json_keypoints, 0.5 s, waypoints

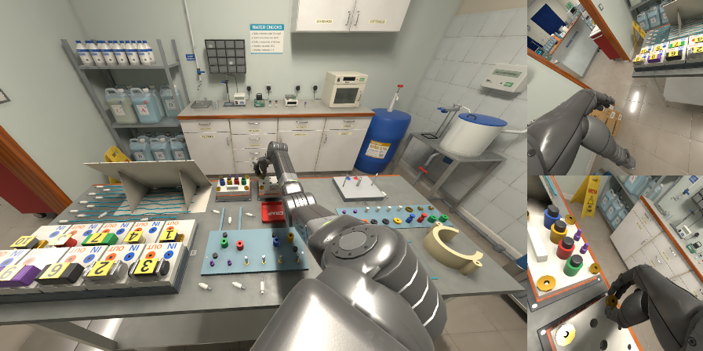R 548 -602 76, 0 -1 -100, 98 -20 0, 18, tips 15 30 124, 23 63 125, 7 63 125, -10 40 65, -21 39 58. L 260 522 486, 0 0 -100, -100 0 0, 96, tips 15 12 123, 21 -106 124, 4 -106 125, -13 -107 122, -28 -104 102. Base. Head -48 38. Camera 47 -64 641, 53 -59 -61, -75 -67 0
{"right": {"points": [548.5, -601.4, 195.7, 529.5, -598.5, 75.7, 566.8, -606.0, 75.7], "thumb": [15.4, 29.7, 124.3], "index": [23.5, 62.6, 125.3], "middle": [6.5, 63.0, 124.8], "ring": [-9.8, 39.8, 64.8], "little": [-21.5, 39.0, 58.4]}, "left": {"points": [260.6, 522.6, 605.9, 202.1, 522.3, 486.1, 318.1, 522.4, 485.6], "thumb": [15.1, 12.0, 123.1], "index": [21.1, -105.7, 124.2], "middle": [4.0, -106.2, 125.3], "ring": [-12.5, -106.9, 121.5], "little": [-28.1, -104.4, 102.2]}, "base": [0.0, 0.0, 0.000], "head": [-0.841, 0.655]}

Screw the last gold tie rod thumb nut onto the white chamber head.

{"right": {"points": [549.6, -601.2, 194.8, 543.8, -592.3, 74.8, 554.1, -609.8, 74.8], "thumb": [16.4, 44.6, 120.3], "index": [22.5, 57.3, 122.7], "middle": [6.4, 58.8, 122.8], "ring": [-9.8, 40.1, 59.7], "little": [-20.9, 39.9, 53.8]}, "left": {"points": [260.8, 523.0, 605.6, 202.6, 522.8, 485.6, 318.6, 523.0, 485.5]}, "base": [0.1, 0.1, 0.000]}
